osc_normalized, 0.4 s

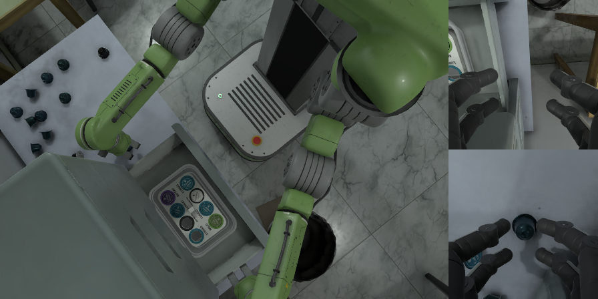R 534 -102 35, 0 0 -100, -34 94 0, 26, tips 19 -21 146, 18 22 146, -18 21 146, -18 -21 146. L 492 424 186, 10 -1 -99, 12 99 0, 54, tips 19 35 146, 18 -35 146, -18 -35 147, -18 35 146. Base. Camera 371 178 1230, -5 -6 -100, -78 63 0

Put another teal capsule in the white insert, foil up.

[0.000, 0.002, -0.151, 0.000, 0.000, 0.000, 0.74, 0.000, 0.024, -0.002, 0.000, -0.029, -0.002, 0.000, -0.029, -0.002, 0.000, 0.025, 0.002, 0.000, 0.000, 0.000, 0.000, 0.000, 0.000, 0.14, 0.000, 0.000, 0.000, 0.000, 0.000, 0.000, 0.000, 0.000, 0.000, 0.000, 0.000, 0.000, 0.000, 0.000, 0.000]
